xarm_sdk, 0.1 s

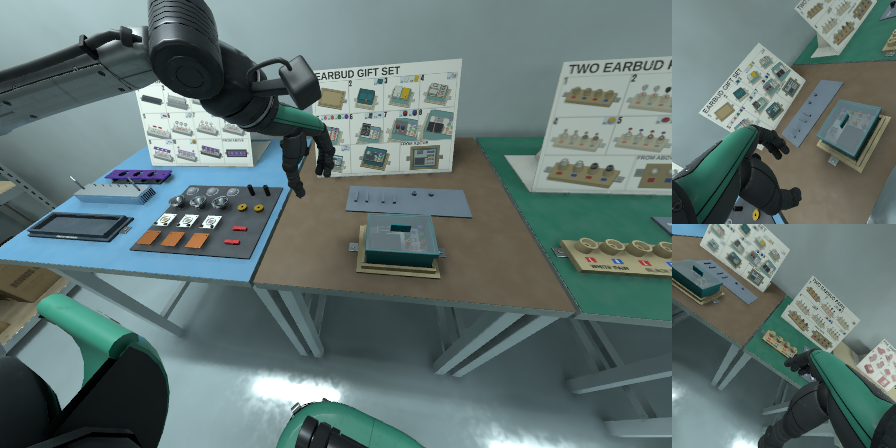R 302 -422 235, 0 0 -100, 98 21 0, 96, tips 15 -12 123, 21 106 124, 4 106 125, -13 107 122, -28 104 102. L 444 200 205, -1 0 -100, -98 19 1, 50, tips 15 -15 125, 24 -79 125, 6 -79 125, -10 -40 66, -22 -39 59. Base. Camera 171 32 423, 62 30 -72, 36 -93 -8
right.set_servo_cartesian([302.0, -421.9, 234.9, 180.0, 0.0, 102.3])
right.set_gripper_position(850)
right.move_thumb(15.1, -12.1, 123.0)
right.move_index(21.1, 105.7, 124.2)
right.move_middle(4.0, 106.4, 125.3)
right.move_ring(-12.5, 106.8, 121.6)
right.move_little(-28.1, 104.4, 102.2)
left.set_servo_cartesian([443.9, 199.8, 204.8, 179.7, 0.0, -101.0])
left.set_gripper_position(440)
left.move_thumb(15.3, -14.8, 124.6)
left.move_index(23.5, -79.4, 125.4)
left.move_middle(6.1, -79.4, 125.2)
left.move_ring(-9.8, -40.2, 65.9)
left.move_little(-21.6, -38.7, 59.3)
base.move(0.0, 0.0, 0.0)

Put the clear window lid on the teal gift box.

finish()
